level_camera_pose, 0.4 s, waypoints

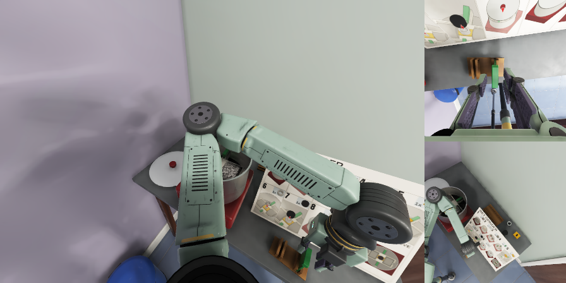R 271 481 113, 0 100 0, 79 0 -62, 33. Base. Camera 581, 0 62 78, 100 0 0
R568620278500600500579500438033 B500500500

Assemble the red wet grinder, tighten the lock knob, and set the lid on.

R568624278500600500579500439033
